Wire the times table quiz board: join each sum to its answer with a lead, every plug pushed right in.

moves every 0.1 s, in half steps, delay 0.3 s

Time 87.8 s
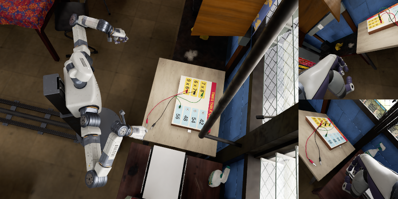C566 R490846343500600500600500508006t517532607i518563608m506543574r490540566l479539560e434839279 L459846515500600500404500472007t517469606i518437608m506457574r490459566l478461560e374837555

B500500422
B500500427
B500500432
B500500438
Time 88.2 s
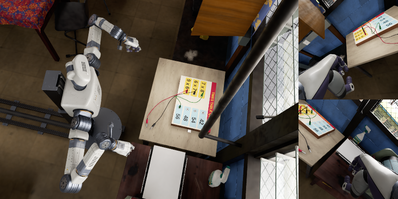C566 R470846320500600500599500483006t517532607i518563608m506543574r490540566l479539560e400839271 L481846495500600500400500496007t517469606i518437608m506457574r490459566l478461560e409837554

B500500446
B500500455
B500500463
B500500472
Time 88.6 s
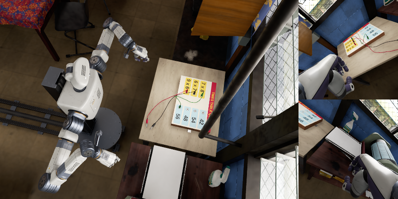C566 R451846306500600500594500465006t517532607i518563608m506543574r490540566l479539560e371839272 L495846476500600500401500516007t517469606i518437608m506457574r490459566l478461560e437837547

B500500481
B500500491
hold
hold
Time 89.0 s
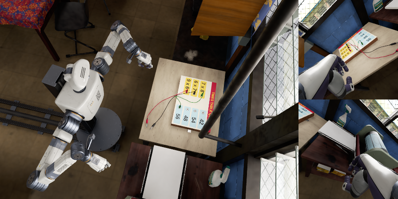C566 R439846300500600500590500455006t517532607i518563608m506543574r490540566l479539560e355839275 L501846465500600500403500525007t517469606i518437608m506457574r490459566l478461560e451837541

hold
hold
L503510486498502500500
L508522471496504502500
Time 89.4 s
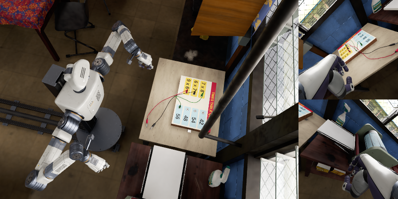C566 R439846300500600500589500455006t517532607i518563608m506543574r490540566l479539560e353839275 L501846464500600500403500526007t517469606i518437608m506457574r490459566l478461560e453837540

L513540451494508504500
L518550437494510504500
L521560424492510503500
L525562418490510503500
L524566414488512505500
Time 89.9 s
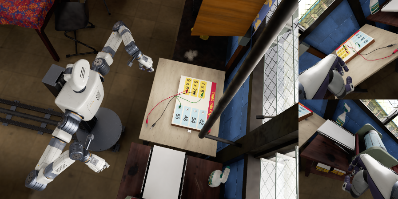C566 R438846300500600500589500455006t517532607i518563608m506543574r490540566l479539560e353839275 L502850459499600498404499529007t517469606i518437608m506457574r490459566l478461560e456837539

L524566414490512505500
L524568414490512505500
L524568414488512505500
L524568414488512505500
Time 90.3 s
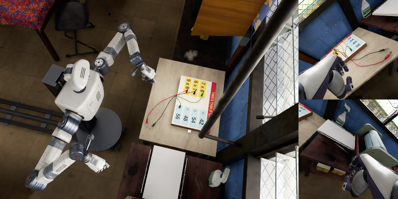C566 R438846300500600500589500455006t517532607i518563608m506543574r490540566l479539560e353839275 L507863442495600492407498536007t517469606i518437608m506457574r490459566l478461560e467836534

L524566414488512503500e559518450
L526566414490512503500
L526566414490512505500
L526568414490512505500
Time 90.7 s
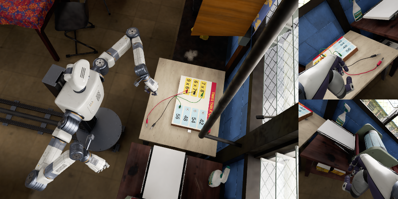C566 R439846300500600500589500455006t517532607i518563608m506543574r490540566l479539560e353839275 L511876425490599486410497544007t517469606i518437608m506457574r490459566l478461560e480839525

L526568416488512503500
L523566422490510503500
L519566431490510503500
L516564443492508503500e523532454
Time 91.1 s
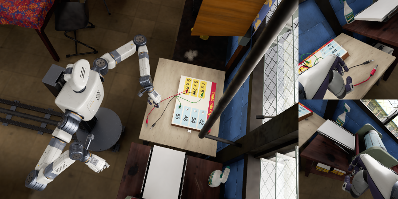C566 R439846300500600500589500455006t517532607i518563608m506543574r490540566l479539560e353839275 L516890407485597481415497552007t517469606i518437608m506457574r490459566l478461560e491844513

L513562455492508503500e516528463
L508556465494506502500
L504550474496504500500
L503540482496502500500
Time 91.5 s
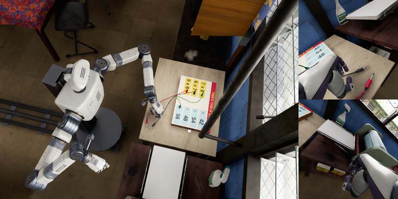C566 R439846300500600500589500455006t517532607i518563608m506543574r490540566l479539560e353839275 L520903393481595476419499558007t517469606i518437608m506457574r490459566l478461560e498852502

L501528488496502500500
L502514494
hold
hold
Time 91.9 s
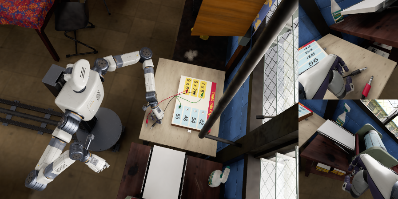C566 R439846300500600500589500455006t517532607i518563608m506543574r490540566l479539560e353839275 L521913387479594474421500561007t517469606i518437608m506457574r490459566l478461560e499857497

hold
L502504498
L504510498
L506514496
L506518496502500500500
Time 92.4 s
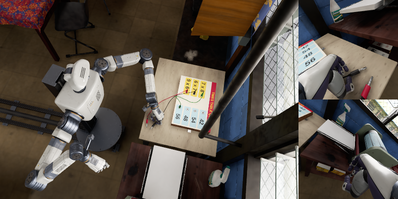C566 R438846300500600500589500455006t517532607i518563608m506543574r490540566l479539560e353839275 L521915386479594473421500562007t517469606i518437608m506457574r490459566l478461560e499858496

L504518498
L500518500
L500514500
L500512500
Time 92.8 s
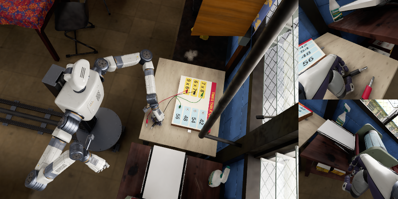C566 R439846300500600500589500455006t517532607i518563608m506543574r490540566l479539560e353839275 L522918385479594473421500562007t517469606i518437608m506457574r490459566l478461560e500859495

hold
hold
hold
Lt500495500i500505500
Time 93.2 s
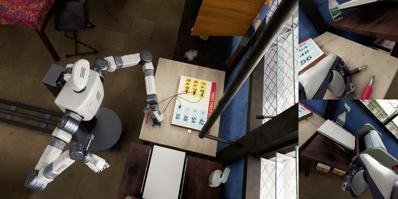C566 R438846300500600500589500455006t517532607i518563608m506543574r490540566l479539560e353839275 L522920385479594473421500562007t517469606i518438608m506457574r490459566l478461560e499861494

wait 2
Li501505500
hold
Lt500504501i501505501
Lt500502500i499500500
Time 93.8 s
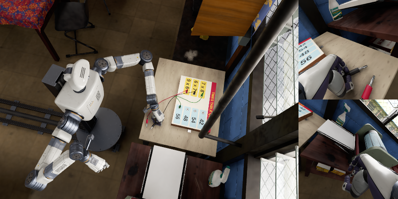C566 R438846300500600500589500455006t517532607i518563608m506543574r490540566l479539560e353839275 L522920385479594473421500562001t518465606i518441608m506457574r490459566l478461560e499861494

Lt500499499i500502499m500500499r500500499l501500499
Lt501494498i501504497m500500497r500500497l501500497
Lt501493497i501506497
L500502500t501493497i501506497m500500497r500500497l501500497
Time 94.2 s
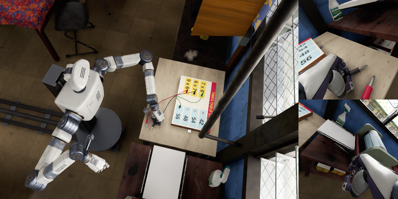C566 R438846300500600500589500455006t517532607i518563608m506543574r490540566l479539560e353839275 L522920385479594473421500562000t518466606i519446608m506456574r490459566l478461560e499861494

L500498500i501506497m500500497r500500497l501499497
L500490500m500500497
L500480500t500495498i501505498m500500497r500500497l500500498
L500470500t500497499i500503499m500500497r500500497l500500498
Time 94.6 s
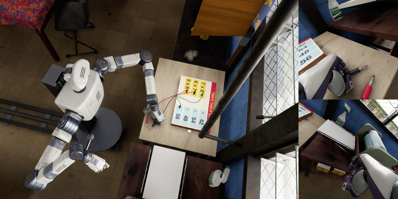C566 R438846300500600500589500455006t517532607i518563608m506543574r490540566l479539560e353839275 L522921385479594473421500562000t518463605i519447606m506456571r490460563l479461557e499861494

L500466500i500502499m500500497
L500464500t500497499i500503499r499499498l500499499e504478504
L500470500m500499499e504480504
L500480500r499498499l500499500e502488504
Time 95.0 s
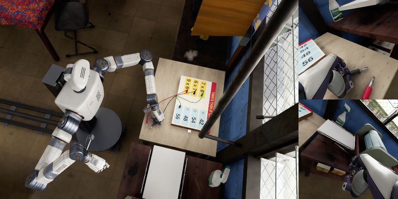C566 R439846300500600500589500455006t517532607i518563608m506543574r490540566l479539560e353839275 L522917385479594474421500562000t518463605i519447607m506456567r491460560l479461554e500860495

L500490500e502492500
Le500496502
hold
hold
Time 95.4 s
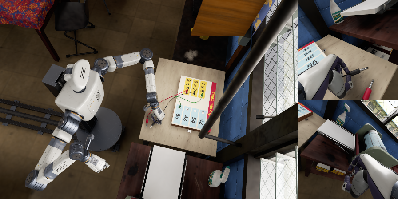C566 R438846300500600500589500455006t517532607i518563608m506543574r490540566l479539560e353839275 L522912385479594474421500562000t518464606i519446608m506456565r490459558l479459552e500856495

L502484500504502496500
L504464500507504491500
L512444505511504487500
L521438515515504483500
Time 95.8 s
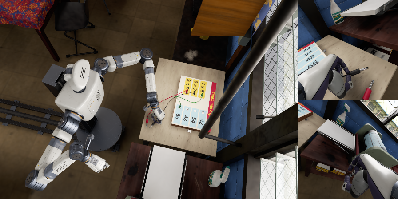C566 R439846300500600500589500455006t517532607i518563608m506543574r490540566l479539560e353839275 L522911385479594474421500562000t518464606i519446608m506455565r490458558l479459552e500856495

L536436530517506479500
L545440543518508477500
L558448558520508477500e492458527
L567458566520508477500e488460531
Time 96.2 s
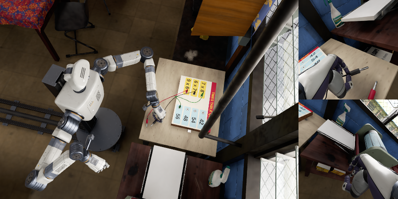C566 R438846300500600500589500455006t517532607i518563608m506543574r490540566l479539560e353839275 L525902387486597481423502564000t518464606i519446608m506455565r490458558l479459552e502851495

L569466570518506477500
L571468571518506477500
L571466571518506477500
L571466571518508477500
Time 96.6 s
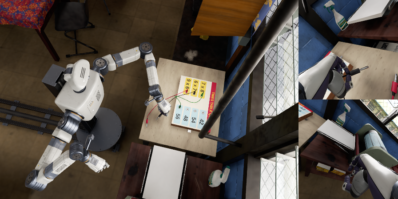C566 R438846300500600500589500455006t517532607i518563608m506543574r490540566l479539560e353839275 L536891398502600494427505568000t518464606i519446608m506455565r490458558l479459552e500843499

L571466571520508477500
L571468569520506477500
L570470559518506477500e491484513
L573474547518506477500
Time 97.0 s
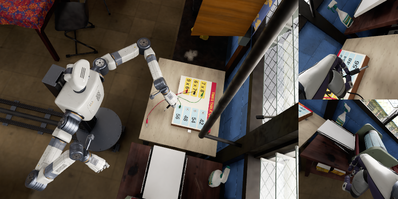C566 R439846300500600500589500455006t517532607i518563608m506543574r490540566l479539560e353839275 L551885412518598506431508572000t518464606i519446608m506455565r490458558l479459552e497839505

L580480525518508477500
L582490498520508477500i501504498
L586496470520506477500t501495498m500500499
L587500452520506475500t501494498i501505497r500499499l500499499e543498421
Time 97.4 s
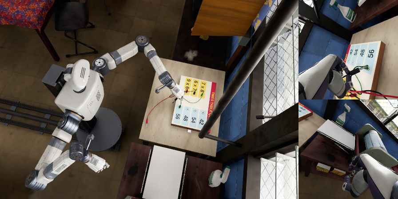C566 R439846300500600500589500455006t517532607i518563608m506543574r490540566l479539560e353839275 L566878425534592518436508576000t518464606i519446608m506455565r490458558l479459552e495836508

L590502440518508475500i501506497e542498411
L590502440518508475500t500493497i501507496m500500499r500499498
L590504440520508475500t500492496i501508496l500500499
L588506442520508475500t501492496
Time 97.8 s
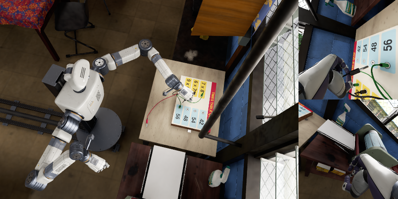C566 R439846300500600500589500455006t517532607i518563608m506543574r490540566l479539560e353839275 L583877422548583528441507581000t518463606i519447608m506455564r490458558l478459552e501836497

L581514448520508475500
L571524459520508473500
L556536472520508473500
L543546485518508475500e501532454
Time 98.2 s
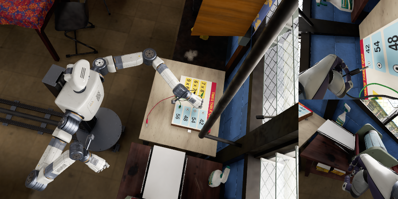C566 R439846300500600500589500455006t517532607i518563608m506543574r490540566l479539560e354839275 L602877411563569536447505584000t517463606i519447608m506455563r490457556l478458551e508837478

L528548494517506479500e498532470
L516546499513506483500e499528480
L506536500509504487500t500494498i501505497m500499499e497526492
L502522500505502492500t500497499i501504498
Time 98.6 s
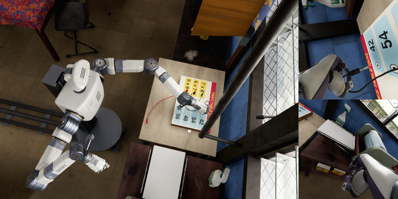C566 R439846300500600500589500455006t517532607i518563608m506543574r490540566l479539560e354839275 L615882405575552540452502588000t518463606i519447608m506455563r490457556l478458551e510843464

L500514500m500500501r500500501l501500501
Lr500501501
L500500500t501496498m500501502r500501502
hold
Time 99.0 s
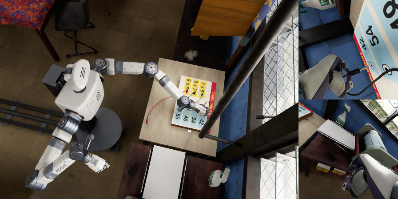C566 R438847300500600500589500455006t517532607i518563608m506543574r490540566l479539560e353839275 L617889405581541542454500589000t517463606i519447608m506455563r490457556l478458551e510848461

hold
L502502500
L506504502
L506506502
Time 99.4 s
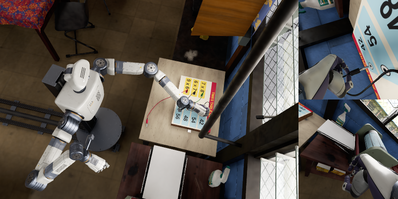C566 R438846300500600500589500455006t517532607i518563608m506543574r490540566l479539560e353839275 L617889405581541542454500589000t518463606i519447608m506456564r490458558l478458552e510848461

L504506502
L500506500
L500506500
L500508500
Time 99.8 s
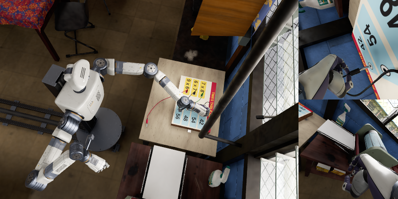C566 R439846300500600500589500455006t517532607i518563608m506543574r490540566l479539560e353839275 L618890405581541542454500589000t518463606i519447608m506456565r490458558l478458552e509849460

L500510500
L494508500
L488508501498500502500
L486508501496500504500
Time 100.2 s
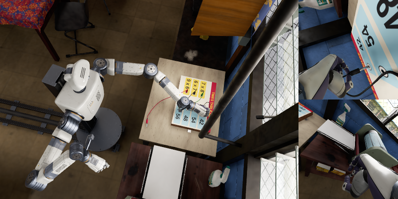C566 R438846300500600500589500455006t517532607i518563608m506543574r490540566l479539560e353839275 L618891405581541542454500589000t518463606i519447608m506456565r490458558l478458552e509850460

L488514501496500506500
L492516501496500506500
L496522500
L500524500t501495498
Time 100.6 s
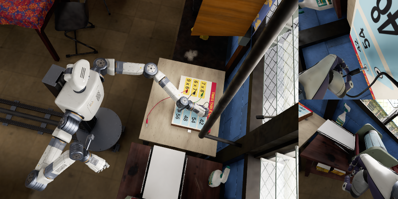C566 R439846300500600500589500455006t517532607i518563608m506543574r490540566l479539560e353839275 L616893405580543541454500589000t518463606i519447608m506456565r490458558l478458552e509850461

L502520500t501494498i501506497m500500499r500499499
L500516500t501493497i501506496
L500516500i501507496r500499498l500500499
Lt501492496i501508495m500499499
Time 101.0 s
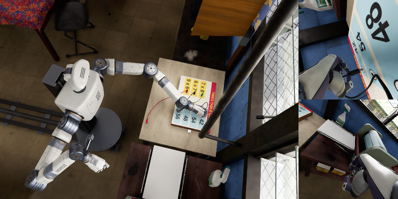C566 R438846300500600500589500455006t517532607i518563608m506543574r490540566l479539560e353839275 L615896405579545541454501589000t517463606i519447608m506456565r490458558l478458552e509851462

hold
hold
L500522500
L500528500
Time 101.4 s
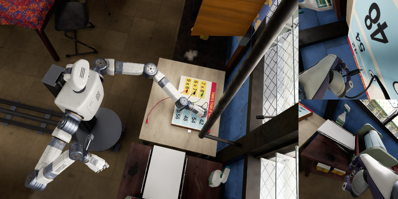C566 R438846300500600500589500455006t517532607i518563608m506543574r490540566l479539560e353839275 L615896405579545541454501589000t517463606i519447608m506455563r490457556l478458551e509852461

L500536500
L502532500
L500526500
L500526500
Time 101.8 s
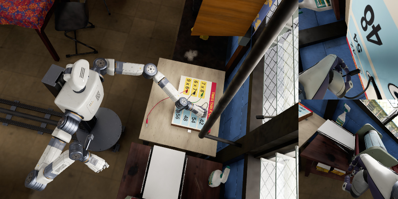C566 R438846300500600500589500455006t517532607i518563608m506543574r490540566l479539560e353839275 L615898405579545541454501589000t517463606i519447608m506455563r490457556l478458551e509853461

L502524500
L502520500
L502512500
L502504500
L502502500
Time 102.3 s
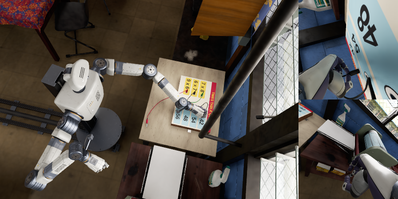C566 R438846300500600500589500455006t517532607i518563608m506543574r490540566l479539560e353839275 L615899405580545541454501589000t517463606i519447608m506455563r490457556l478458551e509854461

hold
L500502500
hold
Lt501493497i501507496
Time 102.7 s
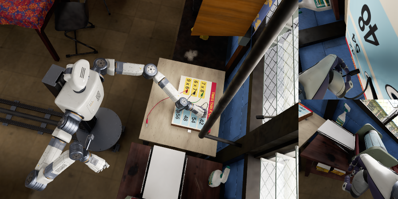C566 R438846300500600500589500455006t517532607i518563608m506543574r490540566l479539560e353839275 L615899405579546541454501589000t517463606i519447608m506455563r490457556l478458551e509853461

Lt501494497i501505497r500500501l500500501
Lt501499499i500500499m500500503r500500503l501501503
Lt501504502i499493500m500501506r500502505l501502507
Lt501506501i499491500m500501506r500503508l500502505
L502500500i499492500r500502506
Lm500500502r500501505l500500502
Li500499500m500500502r500500502
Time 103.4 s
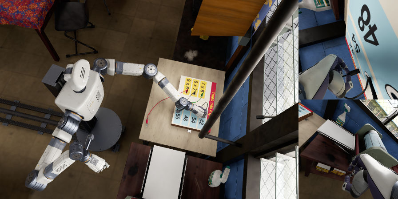C566 R438846300500600500589500455006t517532607i518563608m506543574r490540566l479539560e353839275 L615899405579545541454500589000t517464606i519445608m506455566r490458559l479460554e509853461

Lm500500502l501500502
Lm500500502
L500498500m500500502
Lm500500502
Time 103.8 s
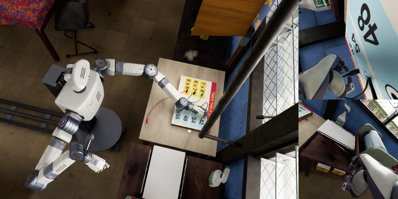C566 R439846300500600500589500455006t517532607i518563608m506543574r490540566l479539560e354839275 L615899405579545541454500589008t518469607i518437608m506456570r490460566l478461558e509853461

L498496500
L496492496498500502500m500500502
L490488495496498502500
L483480491494496504500
L477472488490494507500
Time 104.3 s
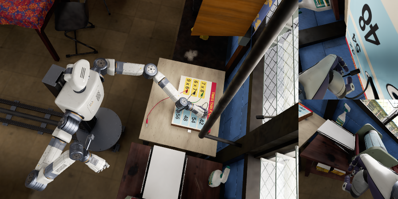C566 R439846300500600500589500455006t517532607i518563608m506543574r490540566l479539560e353839275 L615899405579546541454500589008t518469607i518437608m506456573r490460566l479461559e509853461

L475460486487490511500e503470510
L471454484481486513500e503468510
L469448484477484516500
L467446484473482518500
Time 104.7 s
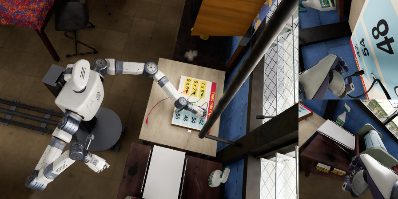C566 R439846300500600500589500455006t517532607i518563608m506543574r490540566l479539560e353839275 L611894403576550540451503587008t518469607i518437608m506456574r490460566l479461559e509851463

L461450487471480520500
L449464487471480520500
L435480490471480520500
L419498493469480520500e496498536
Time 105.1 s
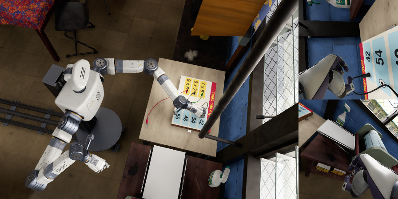C566 R438846300500600500589500455006t517532607i518563608m506543574r490540566l479539560e353839275 L605884400565565539441511580008t518469607i518437608m506456574r490460566l479461559e510845465

L408514496469480520500
L400522497471480520500
L398526497471480520500
L398526497471480520500
